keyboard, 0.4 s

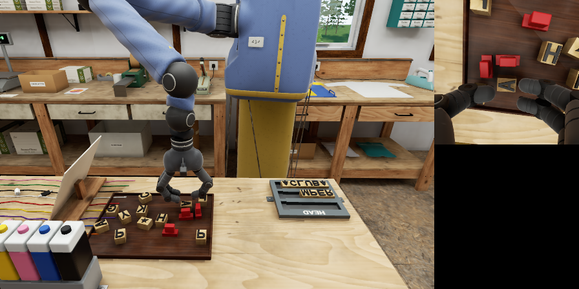R -96 505 657, 0 100 1, -100 0 -6, 32, tips 0 -28 159, 15 26 161, -15 26 161. Base. Camera 554, 0 44 90, 100 0 0

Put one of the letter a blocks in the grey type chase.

> f18 x1
